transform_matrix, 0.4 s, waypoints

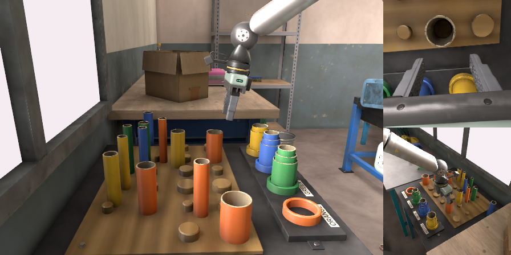R 580 -124 150, 17 0 -99, 0 -100 0, 60. Base. Camera 723 697 363, -4 -95 -30, -100 4 0
matrix: 0.986 0.002 0.169 0.580 0.001 -1.000 0.001 -0.124 0.169 -0.001 -0.986 0.150; gripper: 0.060
base: 0.000 0.000 0.000

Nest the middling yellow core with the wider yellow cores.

matrix: 0.999 0.001 0.052 0.732 0.001 -1.000 0.000 -0.080 0.052 0.000 -0.999 0.142
